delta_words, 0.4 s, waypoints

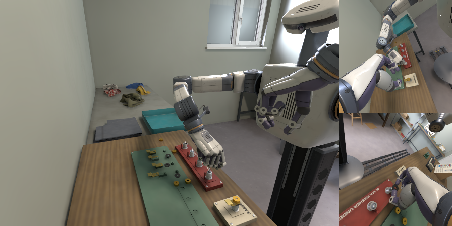R 143 391 510, 0 100 0, 70 0 -71, 8, tips 18 30 106, 18 63 108, 7 45 65, -10 42 57, -22 41 52. L 251 164 365, 0 100 0, 54 0 -84, 25, tips 15 -27 124, 24 -67 125, 6 -67 125, -10 -40 66, -21 -39 59. Base. Camera 457, 0 35 94, 100 0 0

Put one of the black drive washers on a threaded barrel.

R down 10 tipaway 0 close 3t500502499i500496498m500500500r501499500l500500500 L down 1 away 1 open 1t500501501i500499500m500499500r500500499l500500500 B500500500
